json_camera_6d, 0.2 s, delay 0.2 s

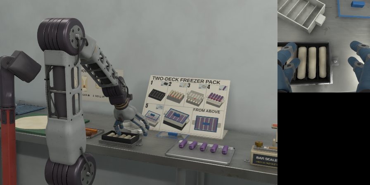R -25 161 1464, 29 73 62, 92 -3 -39, 106, tips 18 -62 147, 18 60 147, -18 61 148, -18 -60 147. Base. Camera 432, 3 -99 -14
{"arm": {"position": [-0.025, 0.161, 1.464], "rotation": [0.269, -0.681, 0.681, 0.920, -0.028, -0.391], "gripper": 0.106, "thumb": [0.018, -0.062, 0.147], "index": [0.018, 0.060, 0.147], "middle": [-0.018, 0.061, 0.148], "ring": [-0.018, -0.060, 0.147]}, "base": [0.000, 0.000, 0.000]}

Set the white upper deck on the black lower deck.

{"arm": {"position": [-0.031, 0.142, 1.461], "rotation": [0.204, -0.664, 0.719, 0.945, -0.060, -0.323], "gripper": 0.110, "thumb": [0.018, -0.062, 0.147], "index": [0.018, 0.062, 0.147], "middle": [-0.018, 0.063, 0.147], "ring": [-0.018, -0.063, 0.147]}, "base": [0.000, 0.000, 0.000]}
